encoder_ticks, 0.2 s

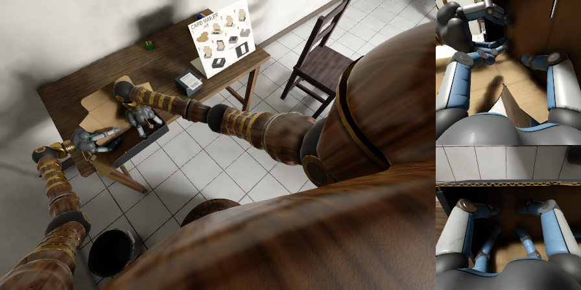R joints 1 42 -52 64 32 -92 -14, 708 64 820, 0 0 -100, 52 86 0, 60, tips 0 -40 178, 40 0 178, 0 40 178, -40 0 178. L joints 35 29 -25 53 82 -88 -55, 747 227 859, 23 -91 -34, -74 6 -67, 83, tips 0 52 179, 52 0 179, 0 -51 179, -52 0 179. Torso joints 461. Base. Camera 87 -26 1683, 37 -20 -91, -47 -88 0
2058,2522,1453,2781,2409,997,1886,60,0,-40,178,40,0,178,0,40,178,-40,0,178,2443,2383,1767,2648,2983,1051,1424,83,0,52,179,52,0,179,0,-51,179,-52,0,179,461,0,0,2048

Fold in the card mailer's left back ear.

2057,2517,1451,2767,2406,1013,1881,56,0,-37,178,36,0,178,0,36,178,-37,0,178,2443,2385,1767,2647,2983,1051,1425,83,0,52,179,51,0,179,0,-51,178,-51,0,178,460,0,0,2048
